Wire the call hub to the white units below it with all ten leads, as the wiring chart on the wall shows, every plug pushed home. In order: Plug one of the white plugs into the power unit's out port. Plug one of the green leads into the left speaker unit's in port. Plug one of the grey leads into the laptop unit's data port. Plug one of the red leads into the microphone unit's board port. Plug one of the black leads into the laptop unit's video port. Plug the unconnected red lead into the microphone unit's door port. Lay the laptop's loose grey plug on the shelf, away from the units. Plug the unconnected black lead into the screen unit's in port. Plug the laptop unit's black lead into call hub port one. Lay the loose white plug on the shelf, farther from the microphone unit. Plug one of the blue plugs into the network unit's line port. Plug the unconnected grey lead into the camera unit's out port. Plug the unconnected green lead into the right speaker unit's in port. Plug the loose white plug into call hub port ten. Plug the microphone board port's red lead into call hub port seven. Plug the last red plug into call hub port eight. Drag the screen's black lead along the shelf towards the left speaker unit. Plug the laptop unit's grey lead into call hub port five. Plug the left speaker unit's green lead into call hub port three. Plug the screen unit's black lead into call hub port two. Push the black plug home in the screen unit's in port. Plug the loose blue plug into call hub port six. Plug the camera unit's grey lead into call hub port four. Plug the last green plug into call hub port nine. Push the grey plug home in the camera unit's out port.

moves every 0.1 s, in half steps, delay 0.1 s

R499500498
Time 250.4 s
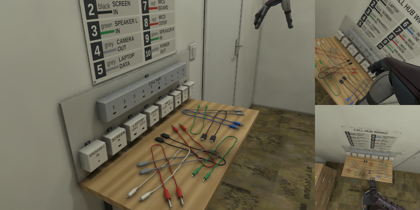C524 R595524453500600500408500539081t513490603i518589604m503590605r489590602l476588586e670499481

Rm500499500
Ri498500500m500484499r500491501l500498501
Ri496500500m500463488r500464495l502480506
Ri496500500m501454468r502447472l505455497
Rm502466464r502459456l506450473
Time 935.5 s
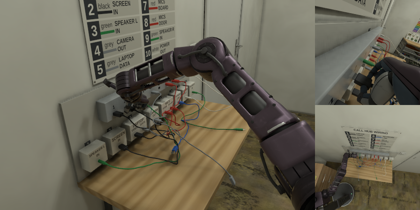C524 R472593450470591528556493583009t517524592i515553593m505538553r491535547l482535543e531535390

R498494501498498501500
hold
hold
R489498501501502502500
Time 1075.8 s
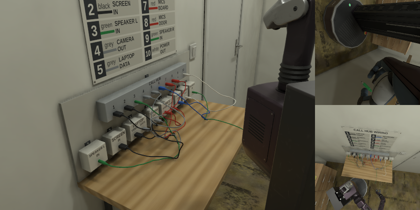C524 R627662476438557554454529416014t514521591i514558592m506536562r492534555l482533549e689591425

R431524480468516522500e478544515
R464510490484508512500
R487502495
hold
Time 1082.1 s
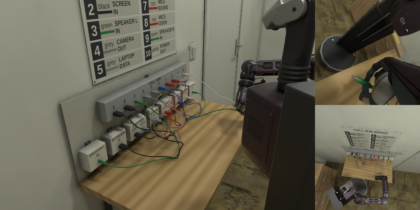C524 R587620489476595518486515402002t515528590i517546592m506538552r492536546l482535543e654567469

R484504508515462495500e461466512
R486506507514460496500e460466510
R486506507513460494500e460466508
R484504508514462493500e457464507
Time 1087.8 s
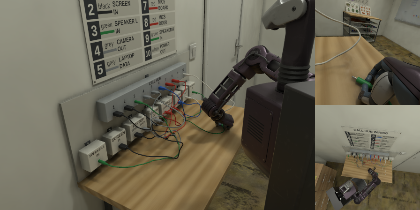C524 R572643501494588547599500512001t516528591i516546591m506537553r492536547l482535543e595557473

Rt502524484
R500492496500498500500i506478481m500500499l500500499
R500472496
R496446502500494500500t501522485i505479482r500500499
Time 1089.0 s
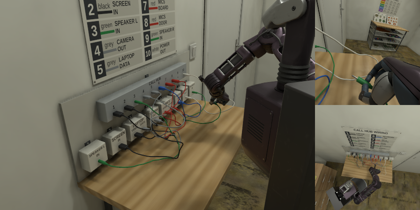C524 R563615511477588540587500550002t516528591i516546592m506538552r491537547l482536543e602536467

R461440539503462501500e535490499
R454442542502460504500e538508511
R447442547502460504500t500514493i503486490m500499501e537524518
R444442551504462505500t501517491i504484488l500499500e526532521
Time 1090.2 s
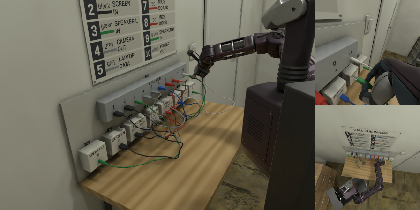C524 R541590531453585524545500589001t516528591i516546592m506537553r491537547l481535543e611542471

Rt500511494i503488491
hold
R496500495l501500501
hold
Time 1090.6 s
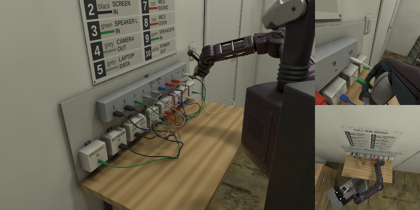C524 R541590531453585524545500589001t515528591i516546592m506538552r491537546l481536542e611542471

hold
hold
R492502502497504495500
R482506509495508489500
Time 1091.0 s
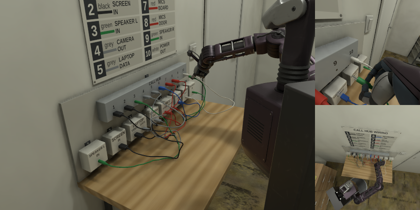C524 R540590531453585524546500589002t515528591i516546592m506538552r491537546l482536543e611542471

R469510515492514484500
R464512517491516482500
R463508515493512486500t500513493i503487490m500499501l500499500
R468504513t500512494i503487491e447536496
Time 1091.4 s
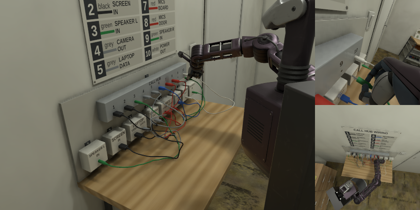C524 R535593535465591522554500584001t515528591i516546592m506538552r491537546l482536543e599545470

R482500509i503488491e474528501
hold
hold
hold
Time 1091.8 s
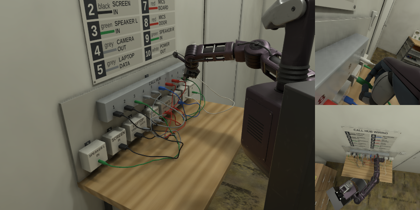C524 R532593536466592522554500584001t515528591i516546592m506537553r491537546l481535543e591551470

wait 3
R500496500
hold
R499498498
hold
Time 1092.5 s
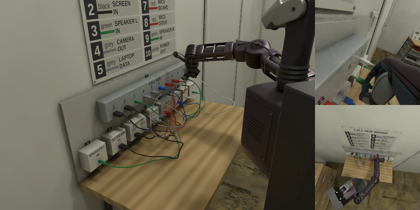C524 R532593537466591522554500584001t515528591i516546592m506537553r491537546l481535543e591551470

hold
R494500501500502500500
R488500503
R485500505e479520497
R486498504e482520500
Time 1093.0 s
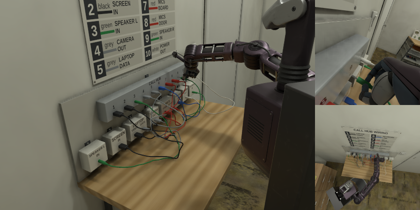C524 R531593537466591522555500584001t515528591i516546592m506537553r491537546l481535543e589552469

R492500502
R496498500
Rt500514493i503485489
Rt501516491i504483487r500500501
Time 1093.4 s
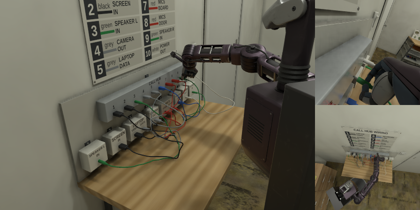C524 R530593538466591523555500583001t515528591i516546592m506537553r491537546l481535543e587554469

Rt502519489i505482485
Rt503521487i505480483
Rt503523485i506479480
Rt503524484i506478479
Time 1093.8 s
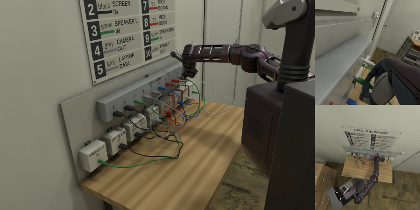C524 R530593538466591523555500583001t514528591i516546592m506537553r491537547l481535543e587554469

R497498499500498500500t502520488i505480483r500500499
R498492501498492501500t502516491i504483487
R497492504498490501500t501513493i503485489
Rt501511494i503487491
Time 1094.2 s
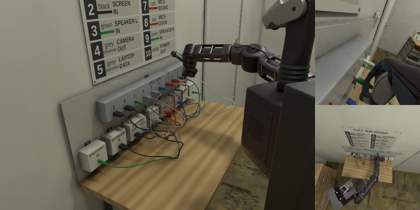C524 R530592539465591521553501585001t514528591i516546592m506537553r491537547l481535543e588554469

Rt501510495i503488492
R496496497t501509496i502489493
Ri502490493
R496498497t502511495i503488492r500499501
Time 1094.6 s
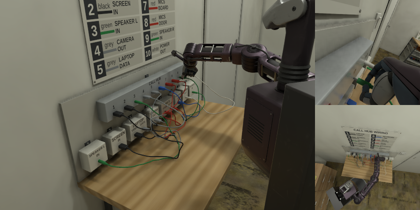C524 R530592539465591520551501586001t514528591i516546592m506537553r491537547l481535543e588554469

Rt503518489i504482485m500500501l501500501
R494498496t504524484i505478480
R491498500501504502500e487514500
R483500501501506502500t504525484i506477479m500500499
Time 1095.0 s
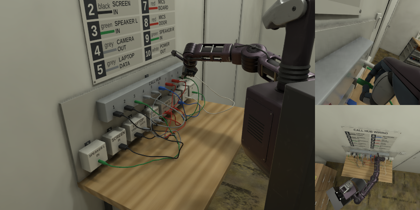C524 R529592539465591520551501586001t514528591i516546592m506537554r492536548l482535543e588554469

R478500504499508503500r500501499
R476500505498506501500l500500499
R473500508498506501500
R473502508498506501500
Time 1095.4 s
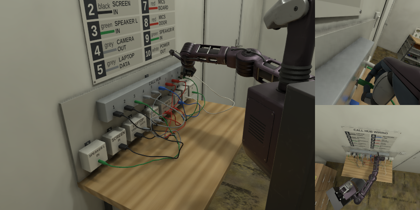C524 R528592540465591521555502583000t511529591i515546593m506537553r492536547l482535543e582558467

Rt508524483i506477479
hold
R487502500
hold
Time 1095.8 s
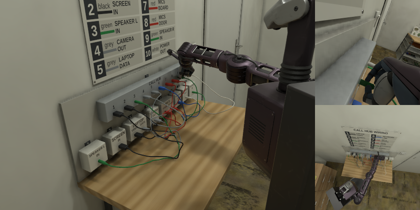C524 R526592541465591521558503581000t509530590i515547593m506537553r492537547l482535542e571562461

hold
hold
R489502501t505513493i503486491e518494509
R493500499t500499500i500499500e536486520
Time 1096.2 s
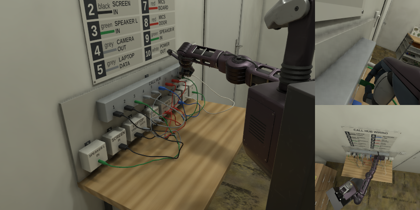C524 R526592541465591521558503581000t509530590i515547593m506537553r492537547l482535542e571562461

R496500497t500498500i500502500e540486523
R501500497t500495500i499504499
R503500496t501491501i499510499m500499502r500500501l500500501
R506498495t504493500i499509498m500500505r500498505l500499502
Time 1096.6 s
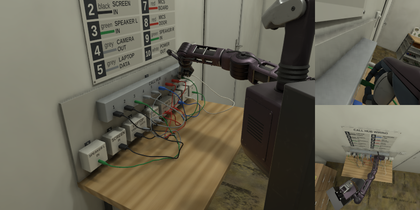C524 R525592541465591521558503582003t508528590i515549593m506537553r492537547l482535542e577560465

R519492484t505498500i500504499m500500505r500499503l501498505
R538484473t504502500m500500505r500498505l500499503
R563474459501500502500i500498500m500500505r500500503l500500502e615440532
R582468443t501501500i500499500l500500501e629422516
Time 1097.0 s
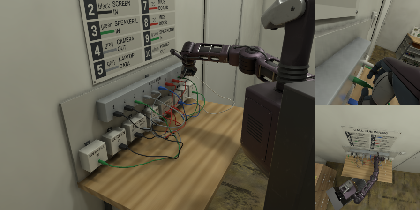C524 R529591538465591521558503582012t513522590i514557592m506537558r492535551l482533546e586556469

R589462431504498505500r500500502l500500501e628404494
R585456422506496508500r500499502l500500501e620396472
R579454418510496513500r500499502l500500501e611404458
R570454418512496516500l501500501e604430457
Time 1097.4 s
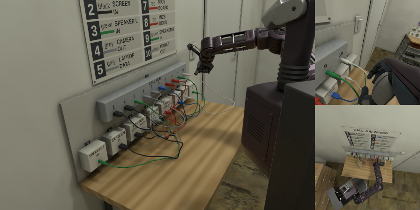C524 R545584526461589525556501583010t514523590i514556592m506537562r492534554l482533548e611538469

R554462432511496515500l501500502
R538470449507496510500
R518482472504498505500
hold
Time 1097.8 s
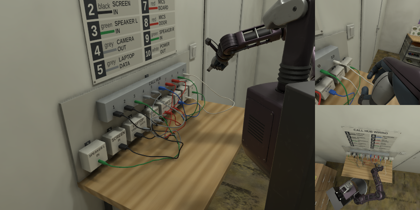C524 R557576513452582531554500584010t514523590i514556592m506537562r492534555l482533549e629528462

hold
hold
R499500498
Rt510495508i503492502m499497493r500498494l500499496
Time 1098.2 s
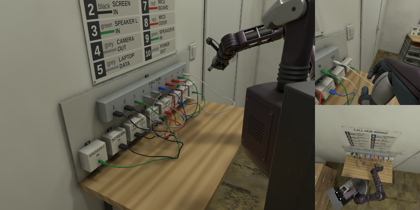C524 R557575512452582531554500584010t514523590i514556592m506537562r492534556l482533550e630527461

Ri503498503
Rt510495507i502503504m499498494l500499497
Rt510496503i501514504
Rt510496503i501515504
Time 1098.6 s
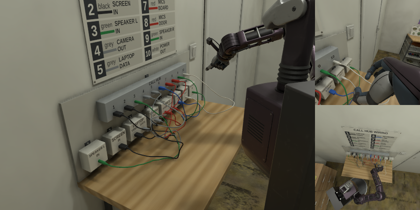C524 R558575512452582531554500584015t525518599i517555596m505534555r492532550l482532546e630527461

Rt510496501i502516502
Rt510496501i502516501
Rt510497499i501517499
Rt511497499i501517498
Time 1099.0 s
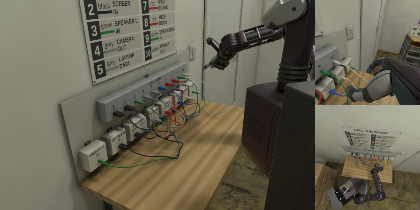C524 R558575512452582531554500584031t538512601i519577599m505534554r492532550l482532546e630527461

Rt511498497i501517496
Rt511500496i501516495
Rt511501495i501516493
Rt509501496i501513493
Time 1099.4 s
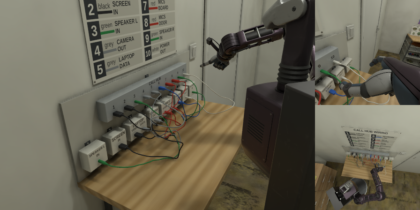C524 R558575512452582531554500584044t553510597i521599594m505534554r492532550l482532546e630527461

R498500496500498500500t508501496i501510494
R498502492503492496500t507502496i500507496
R498506486506486493500t507502495i500505497
R499508479508476489500t506502496i500504498
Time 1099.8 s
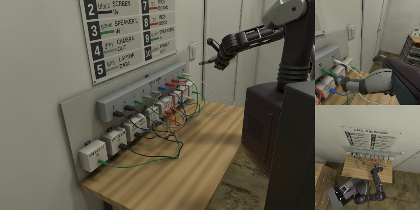C524 R558575511452582531551498586049t563512592i521612587m505534554r492532550l482532546e631527461

R498512472509470487500t505501497i501504498
R499514470510468484500t503501498i501504498
R496514469512466483500t502501498i500504497
R497514470512466483500t502501498i500503497
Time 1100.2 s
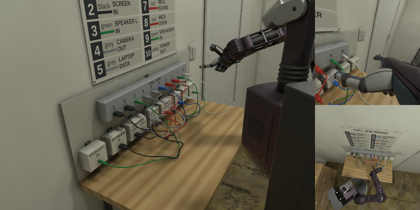C524 R558578506454585527532488594050t569514588i522618584m505534554r492532550l482532546e634528461

R496516469512466483500t502500498e519498493
R499516470510466484500t502500498
R498514468510466484500t502500498
R499514470510466484500t504501497
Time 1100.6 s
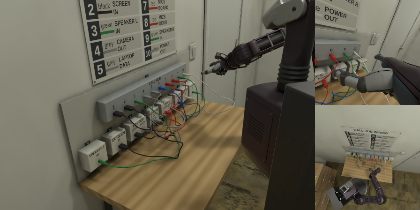C524 R558581501458587523510479597050t571514586i522620582m505534554r492532550l482532546e638528460

R497514470510466484500t506502495
R497514470510466484500t507503493
R496516469512466483500t508504491
R498516468512466483500t508505490
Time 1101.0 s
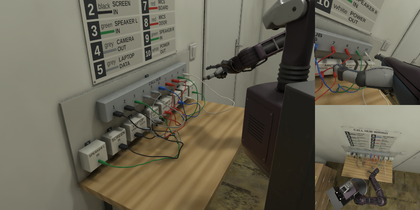C524 R558584494463591520481471594048t579517579i522620582m505534554r492532550l482532546e642529459

R496516469510466484500t508505489e511498495
R497516470510466484500t507505489e511498495
R495518471511466486500t506505489e507500497
R492528475511466486500t506506488e503510505
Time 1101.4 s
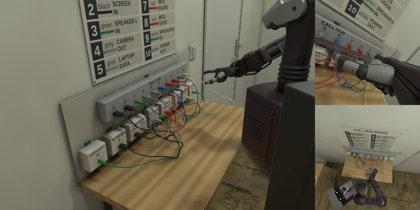C524 R557588488469593519456468584041t589523565i522620582m505534554r492532550l482532546e644529458

R488538479512466483500t505506488e500524518
R482554482512466483500t504506488e497548535
R480564485510468484500t503506488e496564542
R478568491510468484500e488566541
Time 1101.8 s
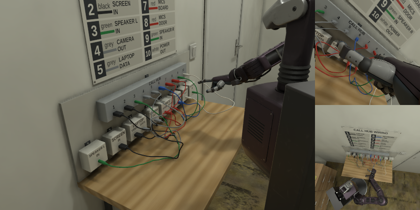C524 R555597484475595521434468568034t596531549i522620582m505534554r492532550l482532546e644534462

R476574491510466484500e486570540
R473574491511466486500e482574537
R475576490511466486500e487574533
R476574491513466485500e484574527
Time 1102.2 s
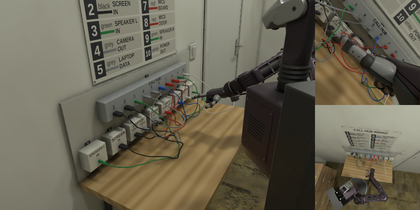C524 R551612483480596522417472548031t597534543i522620582m505534554r492532550l482532546e641548470

R476572491510468484500e480568523
R479560492509474487500e479552517
R484544494506480490500e483538510
R491524495505488496500
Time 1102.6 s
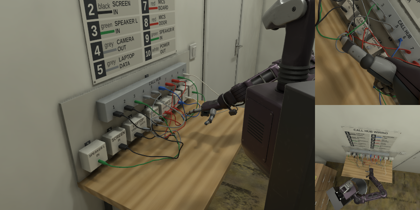C524 R547625482485596525406478528031t597534543i522620582m505534554r492532550l482532546e637561475

hold
hold
R498500496
hold
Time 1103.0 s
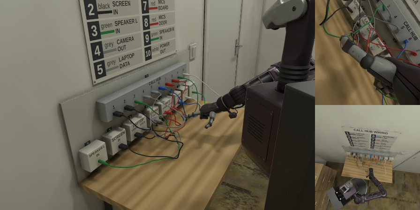C524 R546627482485595526405479524031t597534543i522620582m505534554r492532550l482532546e636564475

R491500500501498502500
R480502505505498506500
R469504508508496512500e498548505
R463506511509496514500e495564504
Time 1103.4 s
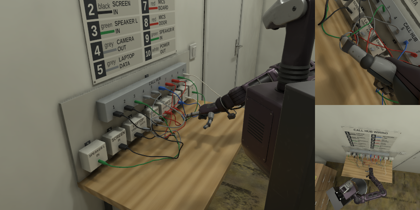C524 R544628482482594528406476523031t597534543i522620582m505534554r492532550l482532546e635565476

R463508511509496514500
R462508509508496512500e489562501
R462508509507498510500e487558500
R462512509e482552500
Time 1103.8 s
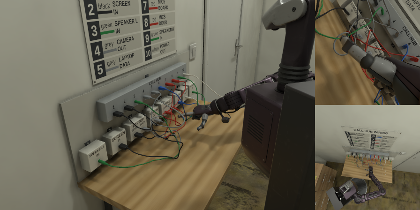C524 R536629485474591532408467519031t597534543i522620582m505534554r492532550l482532546e634577476

R465516510
R463516511
R465516510
R464514508
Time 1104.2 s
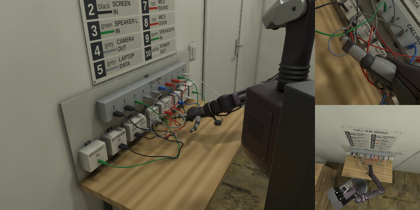C524 R529632488472590533408465519031t597534543i522620582m505534554r492532550l482532546e628584477

R469512506
R476510505
R484506503
R487504502
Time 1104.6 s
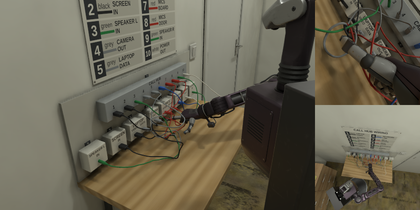C524 R523635489472590533408465519031t597534543i522620582m505534554r492532550l482532546e622586477

R487504502
R487506502
R490504502
hold
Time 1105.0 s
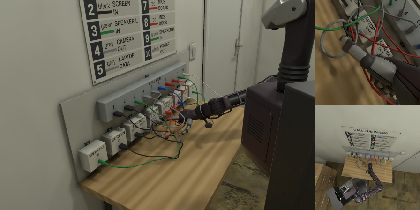C524 R521636490472590533408465519031t597534543i522620582m505534554r492532550l482532546e620587477

hold
R498500496
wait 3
R497498499
R495498498
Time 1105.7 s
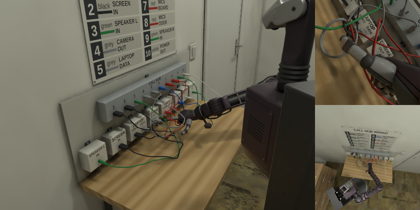C524 R521636490472590533408465519031t597534543i522620582m505534554r492532550l482532546e619587477

R493498499
R491500500
R491498500
R494498501
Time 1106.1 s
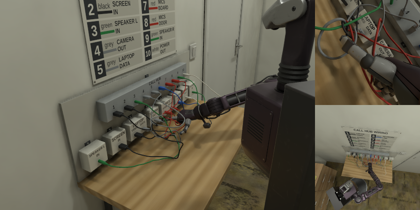C524 R519636490472590533408465518031t597534543i522620582m505534554r492532550l482532546e618587477

R494498501
R494500501
R494500501
R492500502i500501499
